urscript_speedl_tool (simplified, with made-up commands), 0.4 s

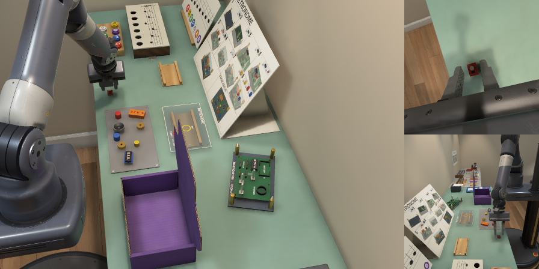R -281 1016 1211, -7 92 39, 98 -1 19, 31. Base. Camera 1054, 2 71 70, 100 -3 0

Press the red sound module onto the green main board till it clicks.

speedl(in_tool([-0.014, -0.002, 0.036, 0.02, 0.00, 0.01]), a=5)
rq_move(184)
set_base([0.000, 0.000, 0.000])
